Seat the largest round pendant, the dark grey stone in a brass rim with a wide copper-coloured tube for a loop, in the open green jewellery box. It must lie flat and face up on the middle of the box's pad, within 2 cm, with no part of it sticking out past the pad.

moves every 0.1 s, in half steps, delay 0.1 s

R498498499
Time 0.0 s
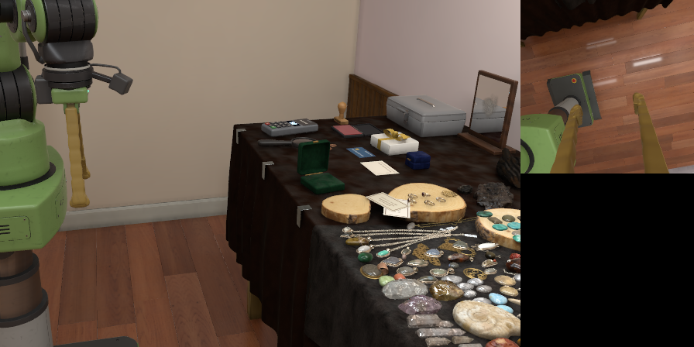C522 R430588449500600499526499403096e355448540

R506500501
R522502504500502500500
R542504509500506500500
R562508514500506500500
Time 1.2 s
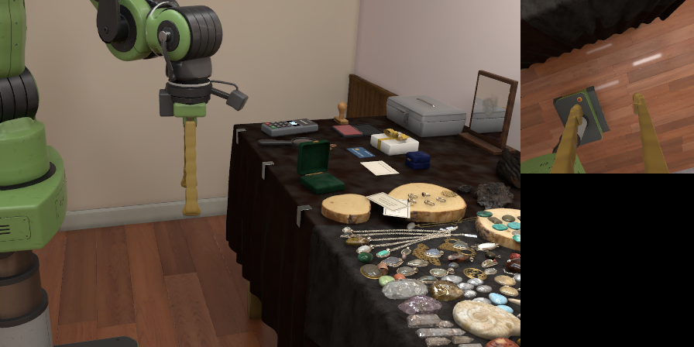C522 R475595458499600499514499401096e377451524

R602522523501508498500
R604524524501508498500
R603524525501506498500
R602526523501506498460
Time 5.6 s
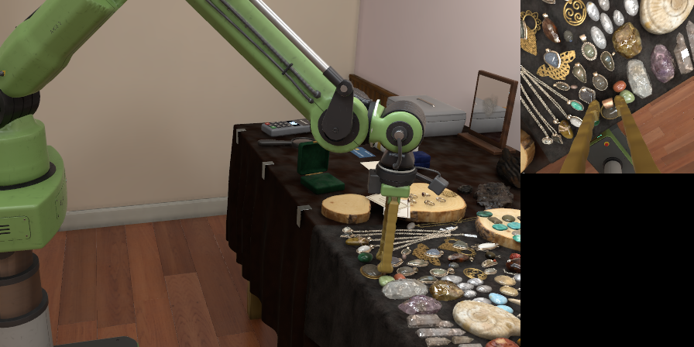C522 R559634477500600500486500401029e445491511

R498508499
hold
hold
R498496499500500500489
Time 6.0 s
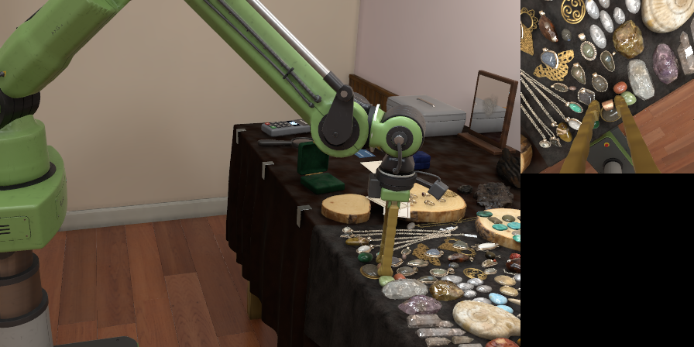C522 R559636477500600500486500401029e446492511

hold
R498498499
hold
hold
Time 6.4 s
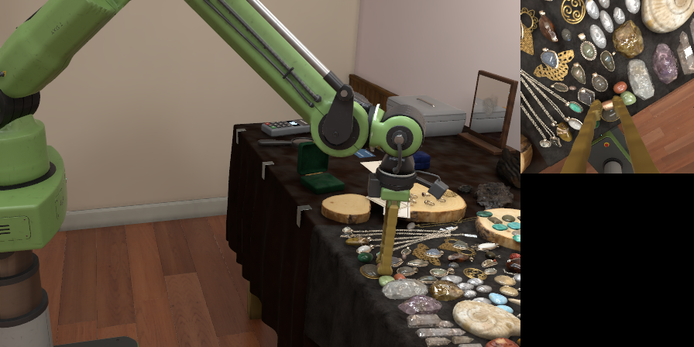C522 R559636477500600500486500401020e446492511

hold
R498498499500500500496
hold
hold
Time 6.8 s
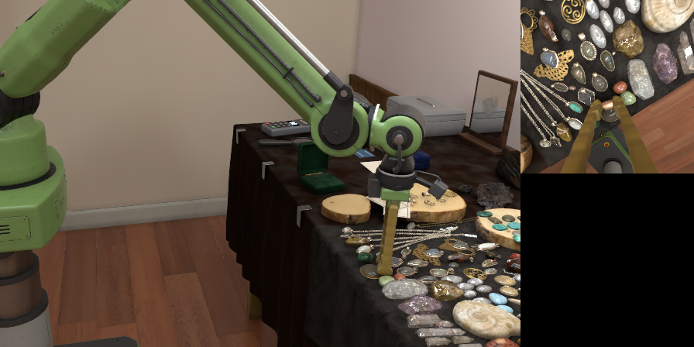C522 R559636477500600500486500401020e446492511

hold
hold
R498482499
R498464504
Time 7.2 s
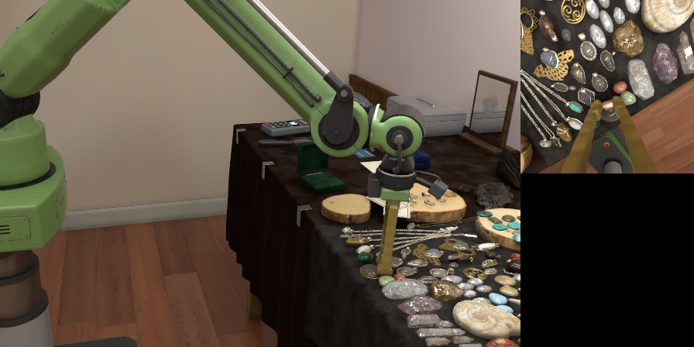C522 R559635477500600500486500401020e446492511

R496442513
R493430528
R491432556
R489442583
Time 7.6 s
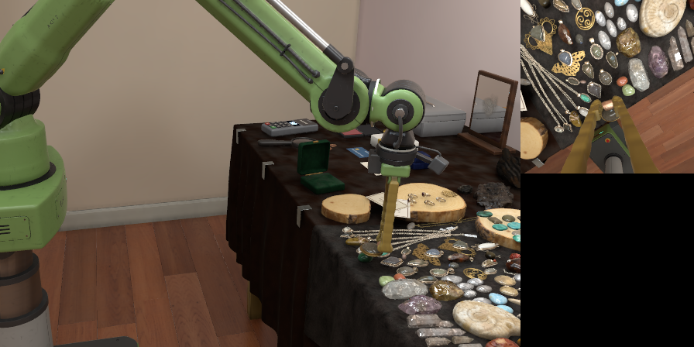C522 R558623481500600500486500401020e442487513

R489460601500498500500
R488474607
R492484609501498498500
R491488611503498499500
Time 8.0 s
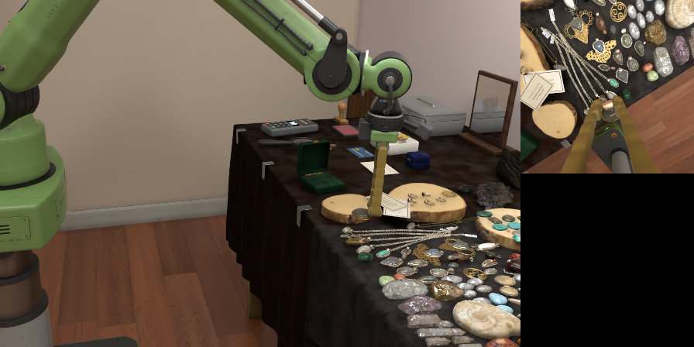C522 R557616505500600499487499401020e436478526

R489490610503498499500
R487496609502498501500
R483498609
R483500609502498501500
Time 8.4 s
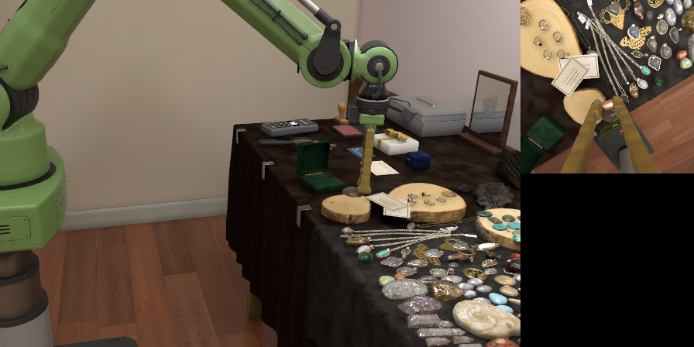C522 R555615529500600499488499401020e433475535

R481504608503496499500
R478508609
R475512608500498500500
R475518606
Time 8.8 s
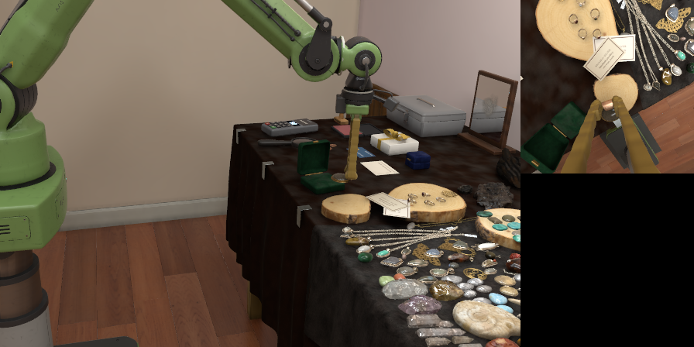C522 R552617549501600500490500400020e432474542

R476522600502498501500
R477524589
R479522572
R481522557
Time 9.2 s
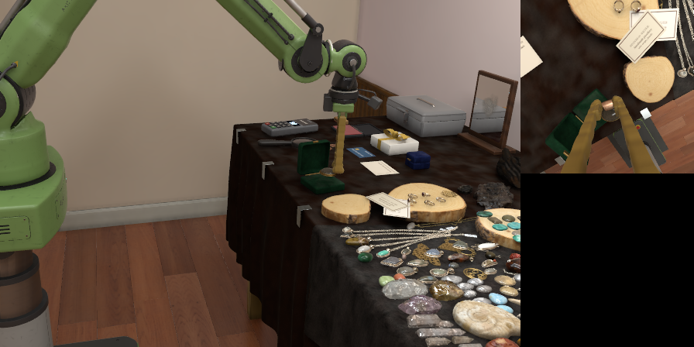C522 R548622569501600499491500400020e432475551

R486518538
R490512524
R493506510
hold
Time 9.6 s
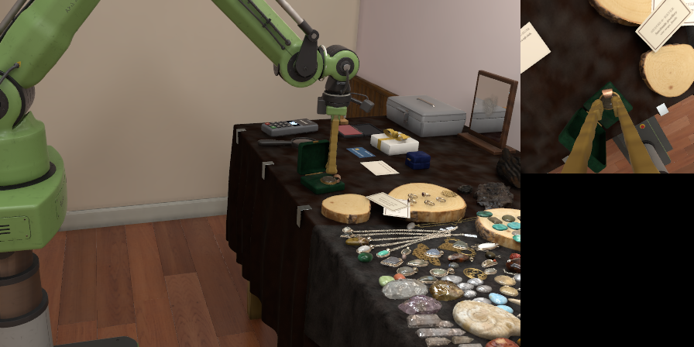C522 R546626577500600500491500400016e434477555

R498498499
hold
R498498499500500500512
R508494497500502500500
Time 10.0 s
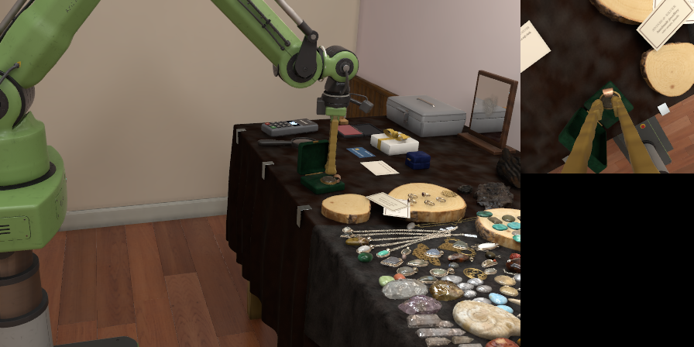C522 R545626577500600500491500400016e434477555

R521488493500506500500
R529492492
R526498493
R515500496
